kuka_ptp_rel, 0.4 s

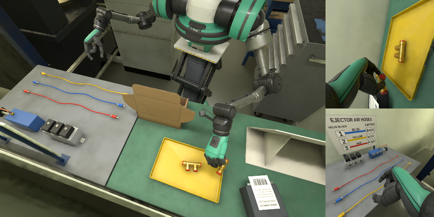R joints -17 41 40 127 53 -75 52, 420 -421 198, 36 44 -82, 77 -64 0, 25, tips 15 19 125, 15 74 126, 6 43 74, -10 41 66, -21 39 59. L joints 26 42 -20 102 13 -76 1, 554 371 98, 9 54 -84, -98 19 2, 6, tips 16 -32 123, 15 -62 124, 6 -45 63, -10 -43 56, -22 -42 51. Torso joints 343. Base. Camera 817 303 783, -44 -33 -84, -55 83 -3

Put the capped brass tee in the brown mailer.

R: PTP_REL {A1 0.15, A2 0.15, A3 -0.29, A4 -0.23, A5 -0.10, A6 0.09, A7 0.08}
R: GRIP(24.3)
L: PTP_REL {A1 -10.04, A2 9.01, A3 7.49, A4 16.91, A5 18.30, A6 -1.16, A7 -5.60}
L: GRIP(0.0)
